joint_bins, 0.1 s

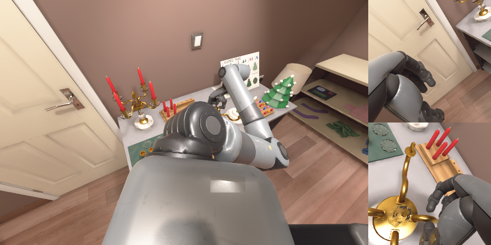R joints -55 12 80 116 74 -95 -34, -77 -607 201, -24 18 -95, 84 -45 -30, 6, tips 17 30 108, 25 62 109, 6 44 74, -13 40 66. L joints 62 75 -38 125 99 -68 4, 509 102 410, 2 -1 -100, -48 88 -1, 39, tips 17 -19 124, 26 -75 125, 6 -75 125, -13 -40 67. Torso joints 718. Base. Head -84 50. Camera 58 -77 689, 7 -64 -77, -99 -10 0

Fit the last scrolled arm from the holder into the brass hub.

128 129 128 128 129 128 125 16 128 128 128 128 128 128 128 128 128 128 128 128 128 128 128 128 128 128 128 105 128 128 128 128 128 128 128 128 128 128 128 128 128 128 128 128 128 128
